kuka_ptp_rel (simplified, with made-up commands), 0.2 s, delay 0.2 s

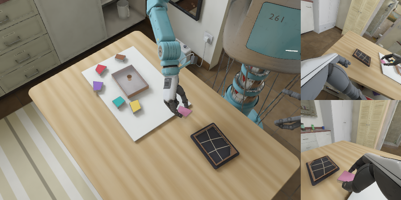R joints -12 55 -14 119 34 -32 65, 398 -256 886, 15 59 -80, 97 -24 0, 18, tips 15 23 125, 15 69 126, 6 44 65. L joints -1 45 -31 132 47 -46 73, 308 70 939, -21 -85 -49, -93 2 36, 96, tips 15 12 123, 21 -106 124, 4 -106 125. Torso joints 373. Base. Camera 900 -203 1667, -53 -19 -82, -33 94 0

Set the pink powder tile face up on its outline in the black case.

R: PTP_REL {A1 11.74, A2 1.92, A3 -11.13, A4 -4.28, A5 15.81, A6 1.69, A7 -15.21}
R: GRIP(3.5)
